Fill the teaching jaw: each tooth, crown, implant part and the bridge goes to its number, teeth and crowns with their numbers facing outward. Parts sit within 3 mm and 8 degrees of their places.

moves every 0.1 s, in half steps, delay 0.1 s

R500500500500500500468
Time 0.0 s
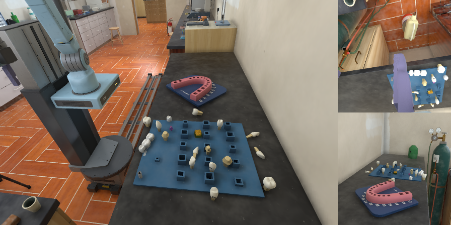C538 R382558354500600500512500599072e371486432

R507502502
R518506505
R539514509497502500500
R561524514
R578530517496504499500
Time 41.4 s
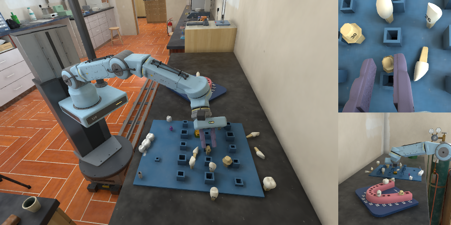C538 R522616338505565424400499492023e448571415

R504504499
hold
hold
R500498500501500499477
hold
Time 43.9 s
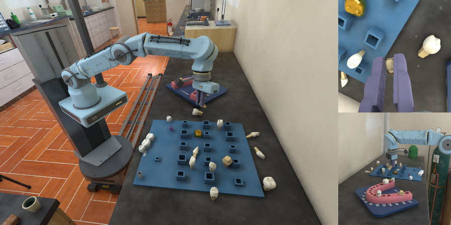C538 R522604389493598480450514586011e449560426

R498494610531566503500
R496490610532566508500
R498492610531566512500
R498492610528566517500
R498492610528564523500
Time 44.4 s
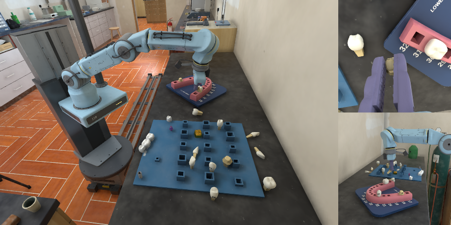C538 R522601419486598515511486598011e451558433

R500494609528564526500
R500500606528562532500
R498504605526558536500e505506511
R501512602525558540500
R501512599523556541500
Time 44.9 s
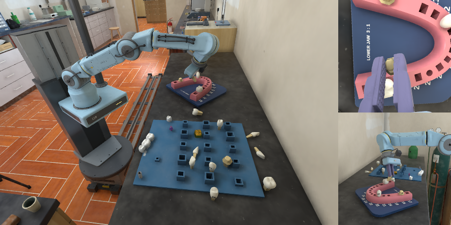C538 R522601449478584549568477570011e452559438

R504516593522550543500
R504516582521544544500
R503516558516532534500
R502512534508518520500
R500508514504508510500
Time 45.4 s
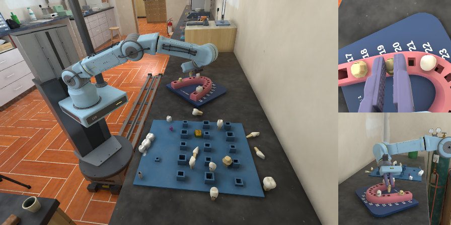C538 R522604469475565571594497535011e455561442

R501504504
hold
hold
R500506500499502499500
R499512499
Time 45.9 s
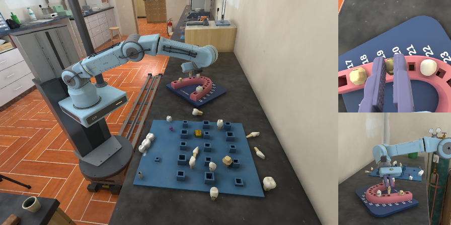C538 R523605471475564573594499533011e455562443

R499514499
R500516500
R500518500
R500520500
R500520500
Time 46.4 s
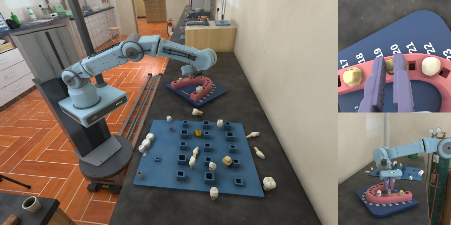C538 R522609471476564573595499532011e455562443

R500518500
R500514500
R500510500
R499506499
hold
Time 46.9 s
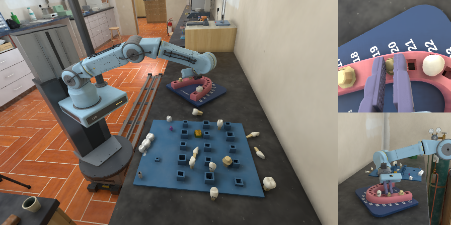C538 R522613471476564573595499532011e456564442

hold
R500504500499500501510
R500504500499500501508
hold
hold
R500498500
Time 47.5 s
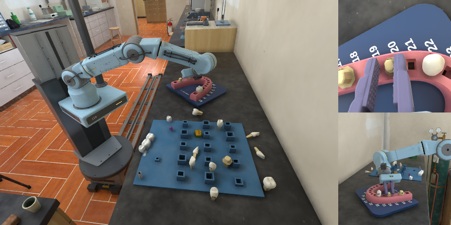C538 R523613471476564573595499532019e456564442

R501494501
R501486499
R500476494499498499500
R493472479497496494500
R482476459496494487500
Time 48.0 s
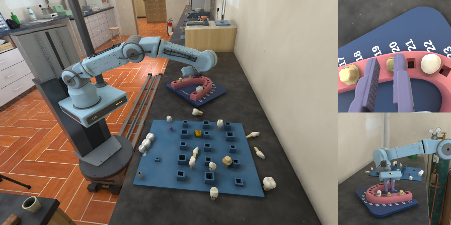C538 R523610470476565572594499533019e456563443

R470486432493490482504
R459494409490484476500
R455500399489482474500
R452500390488480473500
R452500388485478473500
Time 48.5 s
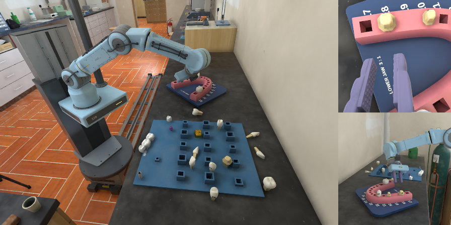C538 R513607447482575564587483545023e447550433

R454500389485478473500
R454500386485478476500
R454500386485478476500
R455500388485478476500
R454498386483478477500
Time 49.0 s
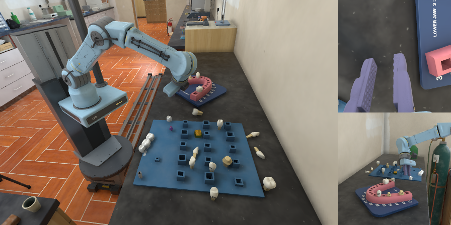C538 R499607415490587549569470566023e434540421

R455500388483478480500
R455500388483476480500
R456500386483476480500
R456502386482476481500
R456504386480476483500
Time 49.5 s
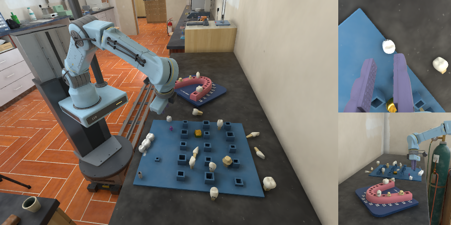C538 R487607384499594534546470584023e423537410

R456506386480476483500
R456508383480476483500
R456508386482476484500
R456508383480474486500
R459510386479476487500
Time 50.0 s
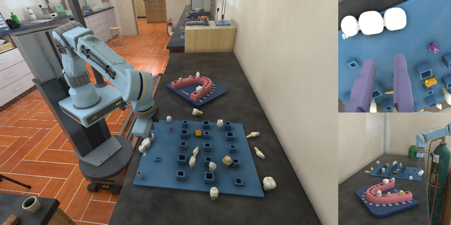C538 R475609352508598517520481596023e413540398

R459512389479476487500
R456512389479476487500
R466510408482480490500
R478506437486486494500
R488504464492492497500
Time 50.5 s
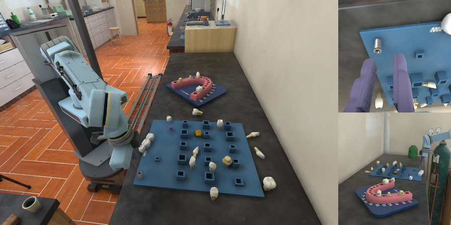C538 R464612324517599502498498600023e406548386

hold
hold
hold
R500500500
R506504500
R520508500
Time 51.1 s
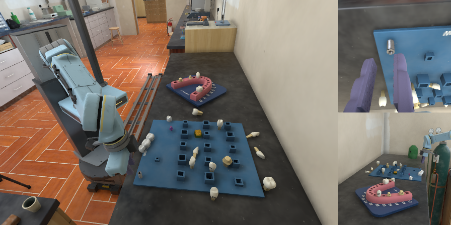C538 R463612321517598500495501600023e405550385

R524512502501500499500
R513516502
R504518499
R506524500
R506524500
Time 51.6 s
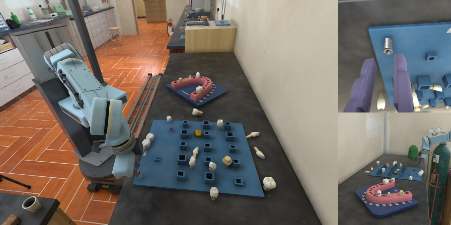C538 R467616321518598501495500600023e408554384

R503522500
R503520497
R501514496
R501506496
hold
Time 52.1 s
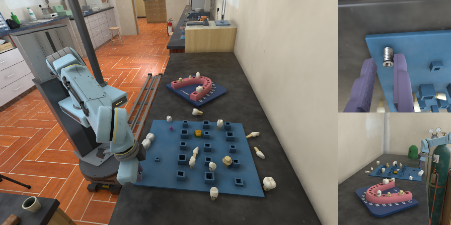C538 R468621321518598501495500600023e409557383

hold
R500500500500500500477
hold
hold
hold
